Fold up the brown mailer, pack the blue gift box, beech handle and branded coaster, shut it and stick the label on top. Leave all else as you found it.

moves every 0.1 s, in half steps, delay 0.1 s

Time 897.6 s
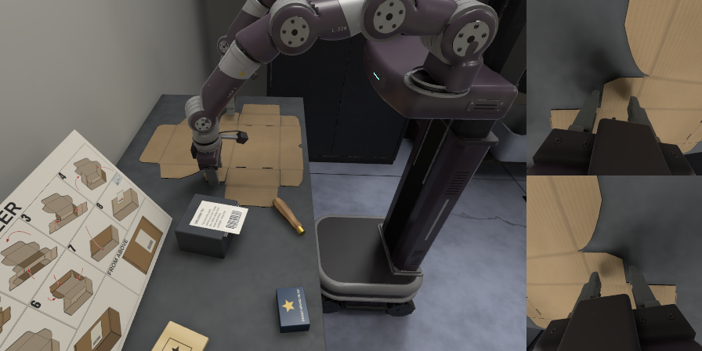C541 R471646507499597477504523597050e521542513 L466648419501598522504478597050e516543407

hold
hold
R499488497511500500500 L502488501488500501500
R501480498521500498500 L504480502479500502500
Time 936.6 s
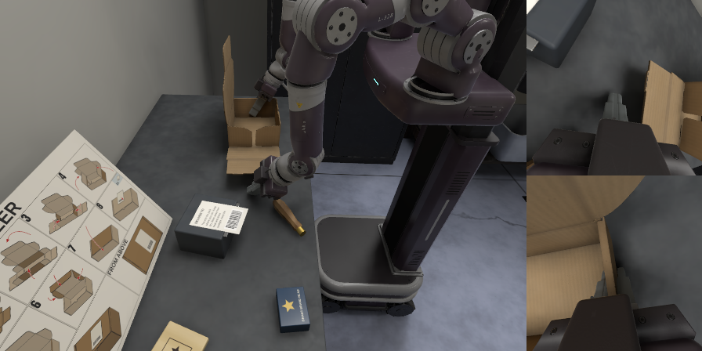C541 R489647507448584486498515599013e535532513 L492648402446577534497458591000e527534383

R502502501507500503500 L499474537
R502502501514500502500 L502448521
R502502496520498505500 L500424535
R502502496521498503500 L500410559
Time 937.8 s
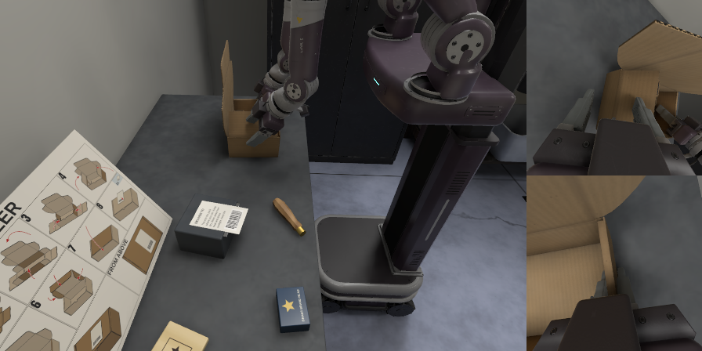C541 R489647506448585499498500600013e536531506 L491625440446577535497457590067e532511417

L500534539506500501500
L500542529508500501489
L501542518
L502536510500502500500
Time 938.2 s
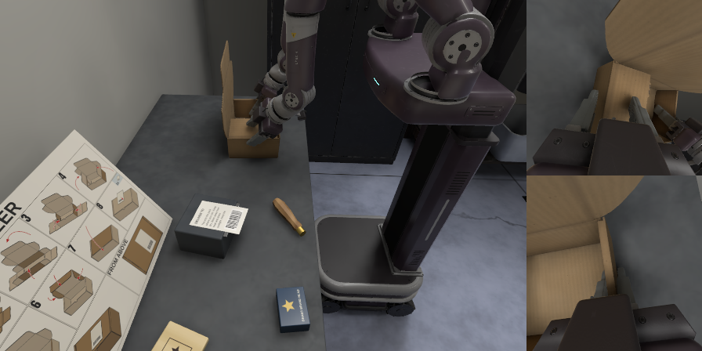C541 R489647506448585499498500600013e536531506 L490633447446574539497452588054e529519423

L503522508485502500500
L503512508470500499490
L503520503459500499500
L500532500455500497490
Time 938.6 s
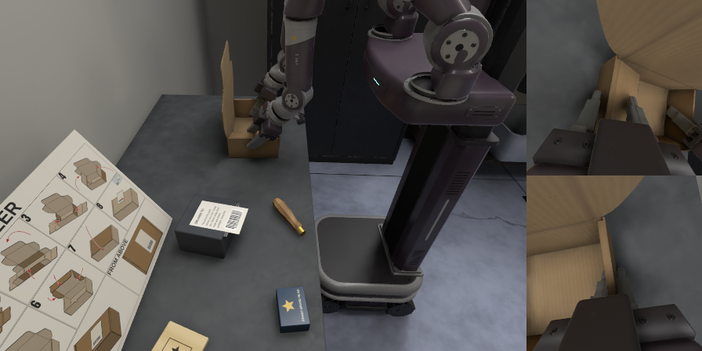C541 R489647506448585500498499600013e536531506 L490638449446580524498470595045e530523432

L501540498457500498494
L500542500463500499500
L502532495474500499497
L505518494483500499500
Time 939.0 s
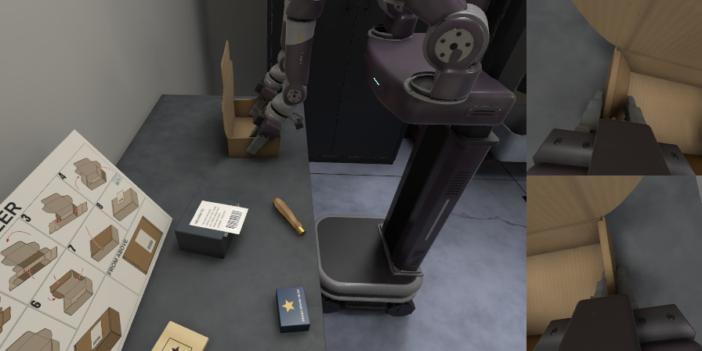C541 R490647507448585499498500600013e536531506 L490645449446584503497495600039e531527440

L503510497
L502506496496500498490
L501502492494500499463
L500500489489500500500
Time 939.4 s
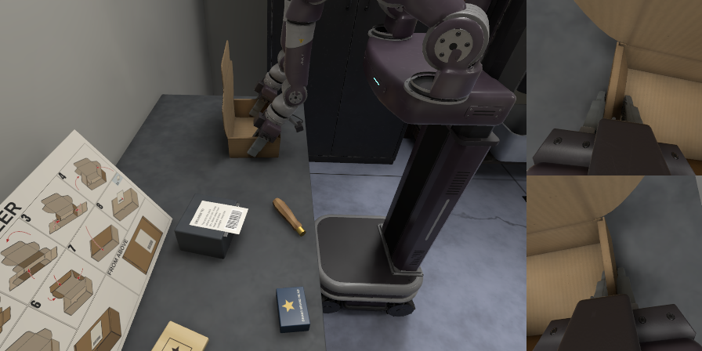C541 R490647507448585500498499600013e536531506 L490647448447585499498499600029e531530443

L501500487483498499500
L501500487478498499500
L498500490478498499500
L500500491478498499500
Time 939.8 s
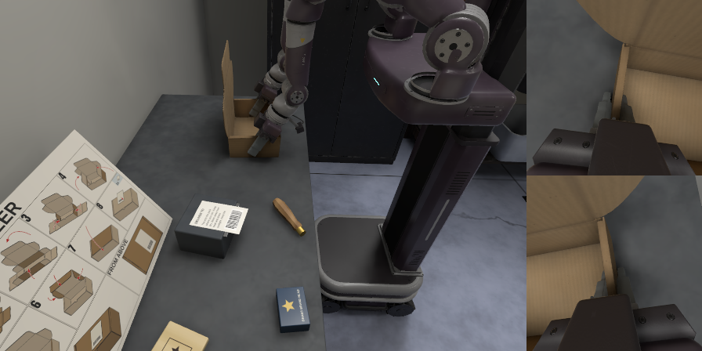C541 R489647507448585499498499600013e536532506 L491647445447584494498506600014e531529443

hold
L501502494
L501508494492498499500
L501512494494498499506
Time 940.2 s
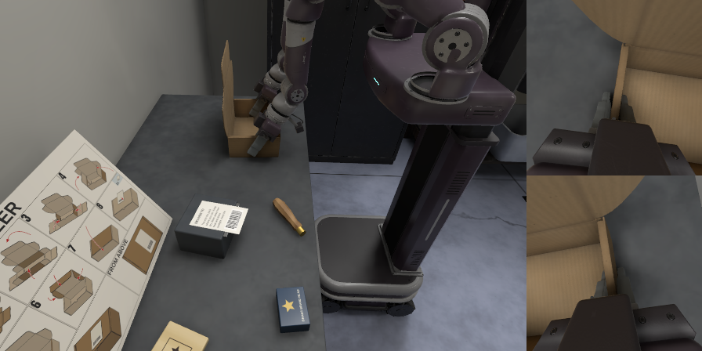C541 R489647507448585499498499600013e536531506 L490647445447584491498509600016e531530445

L502516496494496499500
L502520496496496498500
L502522496498498499500
L502524496497500501500
